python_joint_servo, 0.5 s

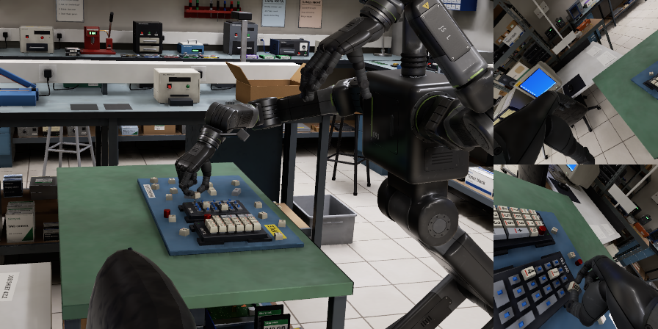R joints 72 40 -70 98 58 -64 25, 555 -123 51, 0 -1 -100, 86 51 0, 5, tips 18 32 107, 18 60 108, 7 44 64, -9 41 57, -21 40 52. L joints 124 71 -67 90 88 -106 18, 420 443 412, 0 0 -100, -100 0 0, 96, tips 15 12 123, 21 -106 124, 4 -106 125, -13 -107 122, -28 -104 102. Torso joints 250. Base. Camera 909 1575 589, -27 -93 -25, -96 27 4
right.servo_j([1.259, 0.697, -1.216, 1.705, 1.020, -1.114, 0.440])
right.gripper.move(0.005)
right.move_thumb(0.018, 0.032, 0.107)
right.move_index(0.018, 0.060, 0.108)
right.move_middle(0.007, 0.044, 0.064)
right.move_ring(-0.009, 0.041, 0.057)
right.move_little(-0.021, 0.040, 0.052)
left.servo_j([2.162, 1.244, -1.176, 1.572, 1.528, -1.842, 0.314])
left.gripper.move(0.096)
left.move_thumb(0.015, 0.012, 0.123)
left.move_index(0.021, -0.106, 0.124)
left.move_middle(0.004, -0.106, 0.125)
left.move_ring(-0.013, -0.107, 0.122)
left.move_little(-0.028, -0.104, 0.102)
torso.move(0.250)
base.move(0.000, 0.000, 0.000)

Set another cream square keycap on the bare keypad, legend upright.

right.servo_j([1.288, 0.588, -1.178, 1.477, 1.647, -1.201, -0.683])
right.gripper.move(0.000)
right.move_thumb(0.018, 0.038, 0.104)
right.move_index(0.019, 0.054, 0.105)
right.move_middle(0.007, 0.045, 0.063)
right.move_ring(-0.010, 0.042, 0.056)
right.move_little(-0.021, 0.041, 0.051)
